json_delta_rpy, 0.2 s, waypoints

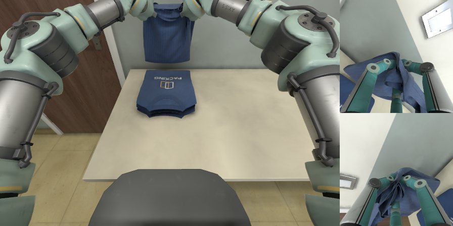R 837 -95 1157, 97 -3 -24, -24 1 -97, 6, tips 0 -7 148, 3 10 144, -14 5 147. L 843 99 1156, 97 -3 -24, 24 -1 97, 7, tips 0 17 145, 8 -1 144, -8 -4 145. Base. Head 0 45. Camera 108 0 1245, 70 0 -71, 0 -100 0

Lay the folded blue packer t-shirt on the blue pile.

{"right": {"position": {"x": 2.2, "y": 1.2, "z": -12.3}, "rotation": {"roll": 0.0, "pitch": -0.4, "yaw": 0.0}, "grip": 0.08, "thumb": {"thumb_x": 0.0, "thumb_y": 22.1, "thumb_z": -13.2}, "index": {"index_x": -14.2, "index_y": -16.4, "index_z": -12.2}, "middle": {"middle_x": 25.6, "middle_y": -11.4, "middle_z": -16.0}}, "left": {"position": {"x": 2.3, "y": 0.0, "z": -11.2}, "rotation": {"roll": 0.0, "pitch": -0.9, "yaw": 0.0}, "grip": 0.00, "thumb": {"thumb_x": 0.0, "thumb_y": -14.1, "thumb_z": -7.2}, "index": {"index_x": -19.4, "index_y": 7.2, "index_z": -12.1}, "middle": {"middle_x": 17.9, "middle_y": 10.0, "middle_z": -12.3}}, "base": {"forward": 0.1, "left": 0.1, "turn_left": 0.0}}
